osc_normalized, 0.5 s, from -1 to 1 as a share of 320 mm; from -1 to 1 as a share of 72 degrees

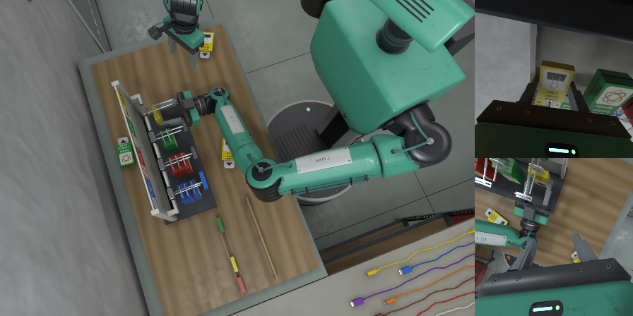R 502 -292 1140, 23 10 -97, 39 -92 0, 68. L 641 -212 1000, 97 -10 20, 10 99 1, 51. Base. Camera 596 251 2051, -11 -21 -97, -90 44 1

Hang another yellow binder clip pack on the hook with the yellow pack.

[0.000, 0.000, 0.000, 0.000, 0.000, 0.000, -0.24, -0.003, 0.003, 0.001, 0.000, 0.000, 0.000, -0.12, 0.000, 0.000, 0.000]
